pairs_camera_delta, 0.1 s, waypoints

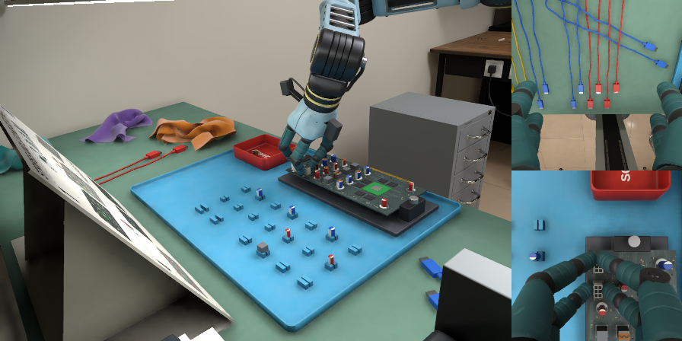R 83 -20 758, -17 69 70, 78 -34 52, 0, tips 19 -7 131, 19 7 131, -19 13 131, -19 -12 131. L 312 -38 276, 10 90 43, -58 -30 75, 112, tips 19 66 131, 19 -66 131, -19 -66 131, -19 66 131. Base. Camera 381, -9 -90 -43

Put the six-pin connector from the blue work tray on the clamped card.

R: position x=+0 y=+1 z=+1 rotation rx=+0.1 ry=+0.5 rz=+0.1 thumb thumb_x=+0 thumb_y=+1 thumb_z=+0 index index_x=+0 index_y=-3 index_z=-1 middle middle_x=+0 middle_y=-5 middle_z=-1 ring ring_x=+0 ring_y=+5 ring_z=-2 | L: position x=+0 y=+0 z=+0 rotation rx=+0.0 ry=+0.0 rz=+0.1 | base forward=+0 left=+0 turn_left=+0.0
